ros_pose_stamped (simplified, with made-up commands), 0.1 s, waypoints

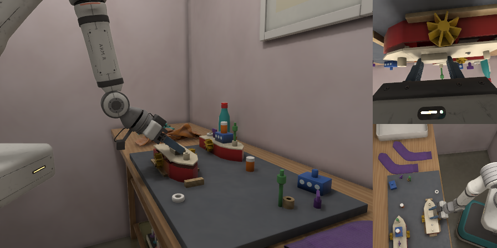R 511 265 96, 69 36 -63, -46 89 0, 51. Camera 612 -436 290, -10 98 -17, 100 9 -2
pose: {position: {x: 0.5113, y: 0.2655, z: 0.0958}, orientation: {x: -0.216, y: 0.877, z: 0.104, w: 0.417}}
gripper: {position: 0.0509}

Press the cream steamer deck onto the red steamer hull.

pose: {position: {x: 0.5108, y: 0.2651, z: 0.0840}, orientation: {x: -0.213, y: 0.877, z: 0.101, w: 0.418}}
gripper: {position: 0.0413}
